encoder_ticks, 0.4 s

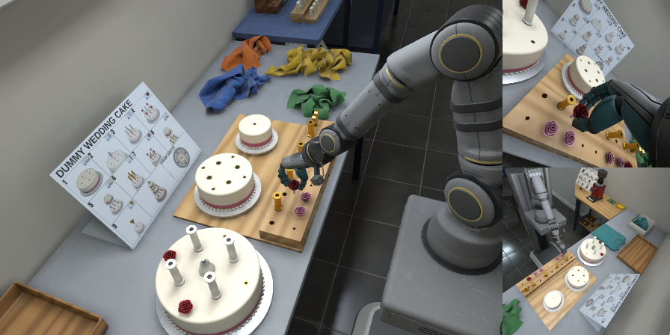R joints 33 15 21 135 14 -7 -21, 445 -66 156, 1 0 -100, 99 -14 1, 24, tips 13 20 105, 20 57 105, 6 57 106. Torso joints 588. Base. Camera 183 552 902, 37 -60 -71, -90 -42 -11
2426,2224,2288,3585,2205,1968,1811,24,13,20,105,20,57,105,6,57,106,588,0,0,2048

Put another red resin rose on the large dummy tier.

2166,2173,2224,3574,2286,2023,1767,9,14,34,102,20,51,104,6,49,103,588,0,0,2048
